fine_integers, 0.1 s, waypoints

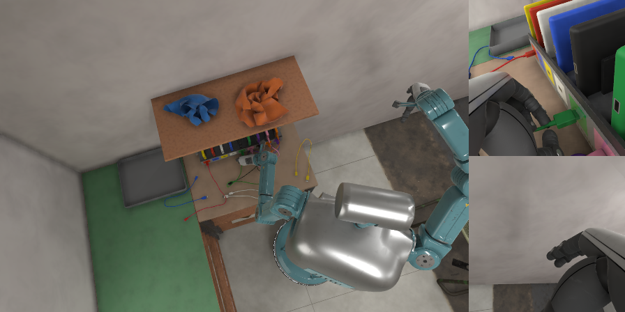R 473 -23 654, 0 0 -100, 100 0 0, 96, tips 15 -12 123, 21 106 124, 4 106 125. L 277 553 20, 34 31 -89, 64 -77 -2, 0, tips 17 -36 106, 19 -57 108, 7 -44 74. Base. Camera -202 248 1653, 27 21 -94, 39 -92 -9
47268,-2310,65369,-22193,-22218,52,9600,1504,-1201,12308,2121,10563,12425,404,10632,12533,27692,55270,2022,-27182,-9783,-6420,0,1741,-3562,10617,1869,-5670,10813,653,-4388,7358,0,0,0

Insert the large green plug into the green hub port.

47232,-2268,65396,-22205,-22217,4,9600,1500,-1198,12309,2123,10560,12426,403,10630,12534,27796,55334,2079,-27161,-9791,-6311,21,1741,-3706,10618,1862,-5168,10760,649,-4402,7394,19,18,-9
